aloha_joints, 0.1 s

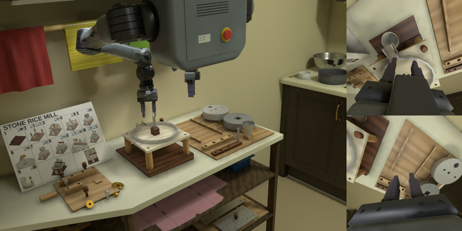R joints 92 51 -122 116 -61 -11 -71, 385 -266 242, 0 1 -100, 67 -75 -1, 28. L joints 77 5 -110 86 -69 -11 134, 406 -14 193, 0 1 -100, -60 -80 0, 41. Torso joints 788. Base. Camera -893 720 776, 77 -52 -37, -58 -81 -6
[1.350, 0.083, -1.914, 1.496, -1.199, -0.192, 2.342, 0.44, 1.610, 0.892, -2.125, 2.018, -1.072, -0.192, -1.232, 0.30, 0.788, 0.000, 0.000, 0.000]

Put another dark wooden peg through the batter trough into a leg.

[1.354, 0.228, -1.921, 1.607, -1.184, -0.223, 2.396, 0.44, 1.610, 0.891, -2.125, 2.019, -1.073, -0.192, -1.231, 0.30, 0.788, 0.000, 0.000, 0.000]
